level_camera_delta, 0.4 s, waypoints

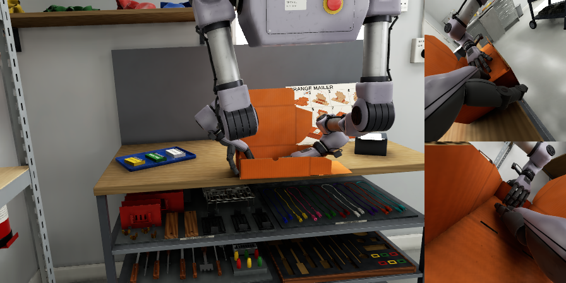R 289 456 1214, -30 95 -3, -95 -30 -3, 29, tips 55 104 74, 30 143 98, 5 154 102, -20 144 98, -44 122 85. L 82 398 1199, 2 100 0, -100 2 -5, 30, tips 77 -31 107, 23 -77 125, 5 -75 124, -14 -85 122, -39 -98 105. Base. Camera 1214, -1 23 97, 100 4 0

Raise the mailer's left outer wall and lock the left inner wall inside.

R510515496497501489485t499500500i499496505m500471522r502485514l500500501 L503516499501500499499t500500500i500500500m500500500r500500500l499496498 B500500500
